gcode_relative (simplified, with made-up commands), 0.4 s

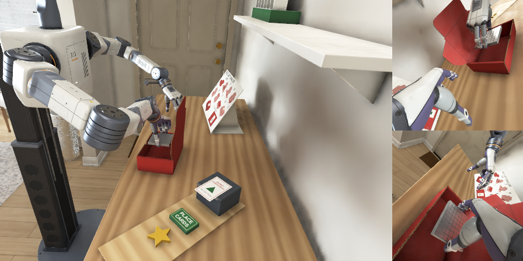R 438 26 924, 22 -3 -97, 13 99 0, 90, tips 15 -6 125, 24 99 125, 7 99 125, -10 42 56, -22 42 51. L 469 277 946, 15 -10 -98, -65 74 -17, 96, tips 15 12 122, 23 -106 124, 6 -107 126, -10 -40 66, -21 -39 60. Camera 574 -954 1485, 2 89 -46, 100 1 6

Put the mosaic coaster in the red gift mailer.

T1 G91 G1 X0.1 Y-0.2 Z-59.1 A0.0 B0.0 C0.0 S75.5
T2 G91 G1 X0.0 Y0.0 Z0.0 A0.0 B0.0 C0.0 S95.6
